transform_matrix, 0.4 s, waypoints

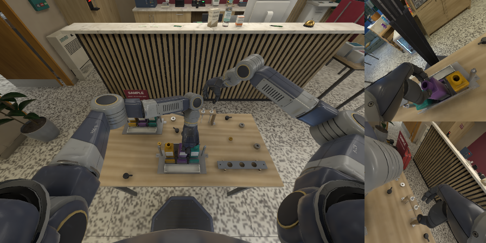R 580 -142 312, 0 0 -100, 81 58 0, 39, tips 15 20 125, 24 73 126, 6 73 126, -10 40 66, -21 39 60. L 390 -13 166, 9 9 -99, 100 1 9, 18, tips 16 -30 124, 23 -63 125, 6 -63 125, -10 -43 56, -22 -41 51. Base. Head 0 52. Camera 110 -2 726, 61 0 -79, 0 -100 0
right matrix: -0.580 0.814 -0.001 0.580 0.814 0.580 0.004 -0.142 0.004 0.002 -1.000 0.312; gripper: 0.039; thumb: 0.015 0.020 0.125; index: 0.024 0.073 0.126; middle: 0.006 0.073 0.126; ring: -0.010 0.040 0.066; little: -0.021 0.039 0.060
left matrix: -0.022 0.996 0.091 0.390 0.996 0.014 0.088 -0.013 0.086 0.092 -0.992 0.166; gripper: 0.018; thumb: 0.016 -0.030 0.124; index: 0.023 -0.063 0.125; middle: 0.006 -0.063 0.125; ring: -0.010 -0.043 0.056; little: -0.022 -0.041 0.051
base: 0.000 0.000 0.000
head: 0.001 0.907

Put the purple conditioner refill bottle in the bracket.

right matrix: -0.580 0.814 -0.001 0.580 0.814 0.580 0.003 -0.142 0.003 0.001 -1.000 0.312
left matrix: -0.020 0.998 0.060 0.390 0.998 0.016 0.058 -0.014 0.057 0.061 -0.997 0.163; gripper: 0.004; thumb: 0.019 -0.056 0.114; index: 0.022 -0.050 0.120; middle: 0.005 -0.049 0.119; ring: -0.010 -0.044 0.055; little: -0.021 -0.041 0.051
